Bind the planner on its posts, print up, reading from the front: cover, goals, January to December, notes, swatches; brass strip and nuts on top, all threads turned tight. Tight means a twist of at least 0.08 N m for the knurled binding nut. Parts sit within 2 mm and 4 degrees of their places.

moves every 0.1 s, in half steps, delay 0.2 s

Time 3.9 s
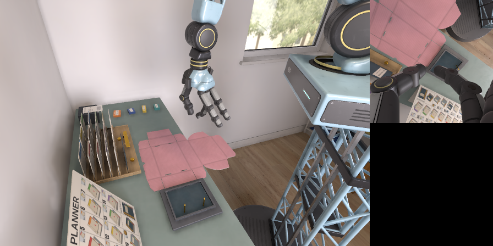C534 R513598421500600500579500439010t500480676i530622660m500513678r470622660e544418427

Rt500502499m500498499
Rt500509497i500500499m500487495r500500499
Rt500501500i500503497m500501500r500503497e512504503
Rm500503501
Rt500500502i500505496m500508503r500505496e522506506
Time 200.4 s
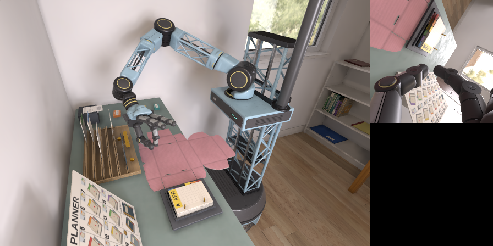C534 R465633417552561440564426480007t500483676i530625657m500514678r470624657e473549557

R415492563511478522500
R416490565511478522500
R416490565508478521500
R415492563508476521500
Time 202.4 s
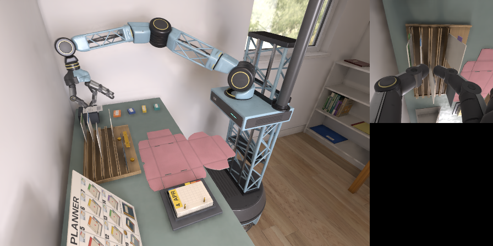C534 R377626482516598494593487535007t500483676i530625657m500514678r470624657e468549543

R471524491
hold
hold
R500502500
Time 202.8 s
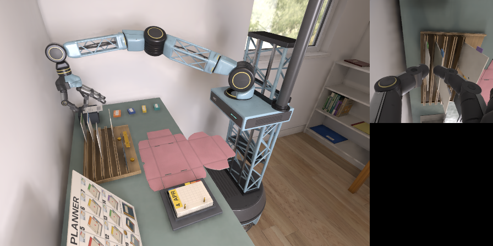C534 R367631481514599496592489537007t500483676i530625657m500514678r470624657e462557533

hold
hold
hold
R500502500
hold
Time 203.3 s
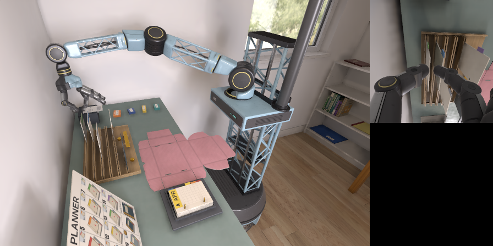C534 R367631481513599496592489537007t500483676i530625657m500514678r470624657e463557533

hold
hold
R499514498
R500530497
R500538497
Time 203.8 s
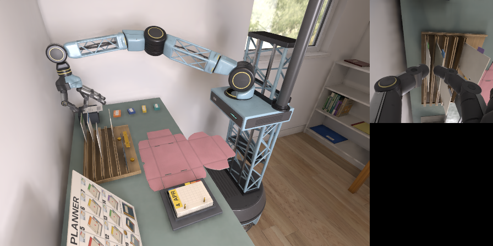C534 R367632481513599496592489537007t500483676i530625657m500514678r470624657e462558533

R499536498
R500528500
R500520500
R500508500
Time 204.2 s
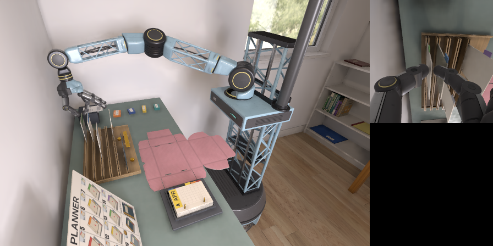C534 R367639480513599496592489537007t500483676i530625657m500514678r470624657e462560533

hold
hold
Rm500501500
Rt500502500m500499500
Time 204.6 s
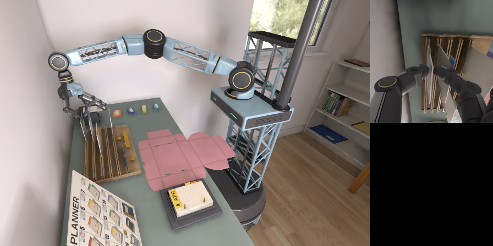C534 R367641480513599496592489537006t500483676i530625657m500513678r470624657e461561533

R500506500t500506500m500496501
hold
Rt500506500m500496501
Rt500504498i500499501m500494497r500499501
R502496499t500510495i500494505m500483491r500496503
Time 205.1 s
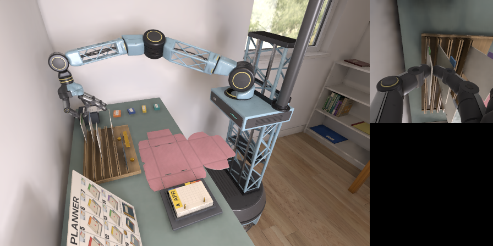C534 R367641480513599496592489537000t500487676i530625657m500510679r470624657e461561533

R500488500t500516491i500493506m500474484r500494505
R500466500t500517491i500492506m500473484r500492506
R500444500t500518491i500492506m500472484r500492506
R500422500i500492506m500472485r500492506e508472494
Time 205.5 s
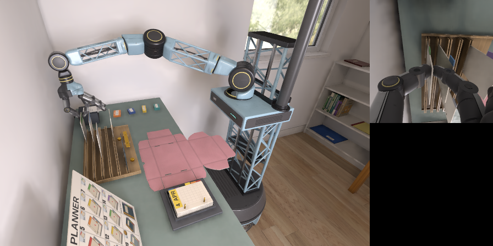C534 R367638480513599496592489537000t500489675i530618663m500508677r470619661e462560533

R502408499i500492505r500492505e509472491
R501402502i500492505r500492505e506476488
R501400502i500492505r500492505e505482487
R507404503i500492505r500494504e505480489
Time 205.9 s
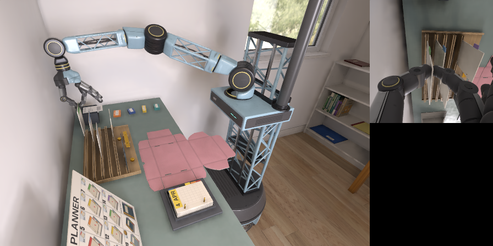C534 R367623480513599496593490536000t500489675i530609669m500508678r470610668e463555532

R516408506i500492504r500494504e513472501
R539418514i500494503r500493504e523456532
R557434521i500496502r500493504
R541462520i500496502r500494503
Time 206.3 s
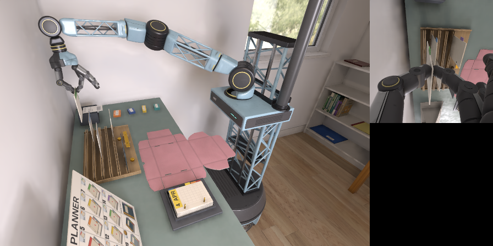C534 R369602481513599496593490536000t500489675i530599674m500508678r470602673e465550531

R515488507
hold
hold
hold
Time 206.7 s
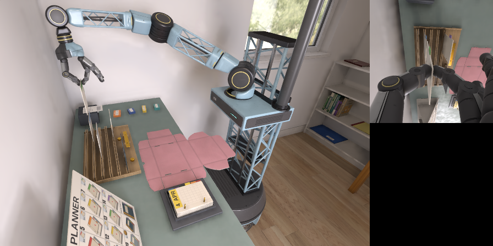C534 R376596484513599496593490536000t500489675i530595676m500508678r470595676e470542539

hold
R532500469491496494500t500513494m500479489r500499500
R564498439483494490500t500509496i500499500m500484492
R580496426480494490500t500507497m500487494e511498536
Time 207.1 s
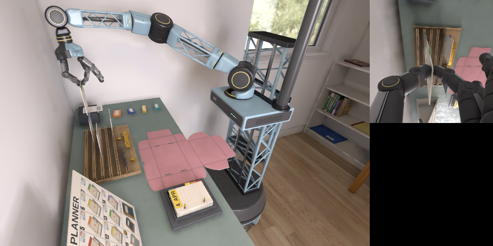C534 R377596483514599495592489537000t500489675i530595677m500509678r470595676e470542539

R578498424479494488500t500505498m500490496e507506534
R578502424478494486500t500504499i500501500m500491497r500501500e504510529
R580500426478494486500t500504499i500504498m500493497r500503499e503512528
R578498424478494486500t500503499i500506497m500493497r500506497
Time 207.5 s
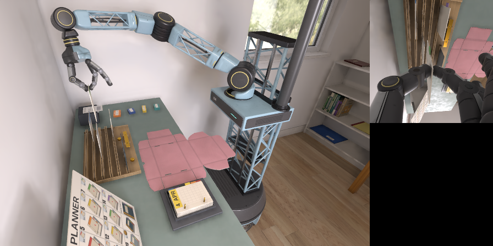C534 R393596467521596483590488543000t500488676i530594677m500509678r470594676e472541545

R577498425478494486500i500508496m500494498r500508496
R578500424477494485500t500503499i500509495m500495498r500509495
R578502424477494485500i500509495r500509495
R577504425478492486500t500502499i500508496r500508496e491534514
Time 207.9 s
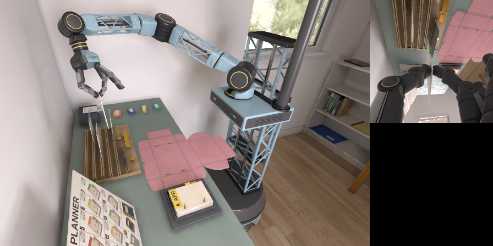C534 R412596449532589468586486549000t500488676i530602672m500510678r470602672e473544551

R578504424478492486500i500506496m500495498r500506496e488538511
R578508424478494486500i500504497r500504497e487540509
R577510425478494486500i500503498r500503498e485544506
R577510425478494486500i500503498m500496498r500503498e484550504
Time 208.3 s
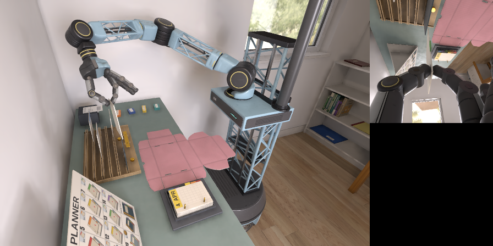C534 R429597432542580458582487555000t500487676i530611668m500509678r470611667e471550553

R578512424478494486500r500502499
R578514424478494486500i500501499
R578514424478494486500i500501499r500501499
R578514424478494486500
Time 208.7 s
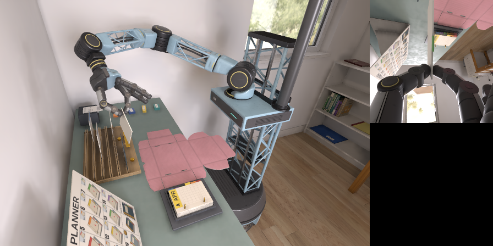C534 R445600416551569449578488561000t500487676i530613666m500510678r470614665e467560552

R578514424478494486500i500501499r500501499
R576514424478494486500
R577514422478494486500
R577516422479496488500
